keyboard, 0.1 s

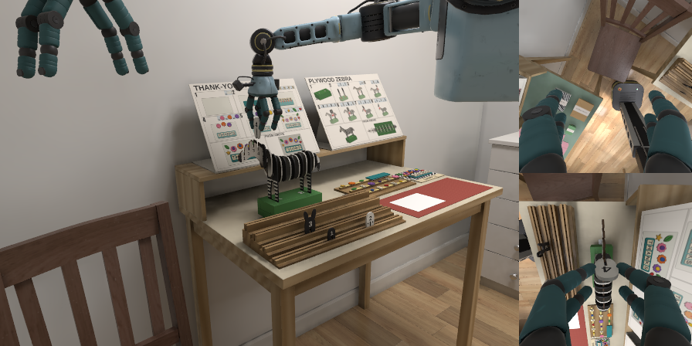R 3 138 1036, -3 100 6, -55 -7 84, 26, tips 19 -20 131, 19 22 132, -19 27 131, -19 -28 131. L -205 -20 458, 0 100 0, 45 0 89, 112, tips 19 66 131, 19 -66 131, -19 -66 131, -19 66 131. Base. Camera 427, -1 26 96, 100 4 0

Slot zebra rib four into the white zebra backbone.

R> f2 x15
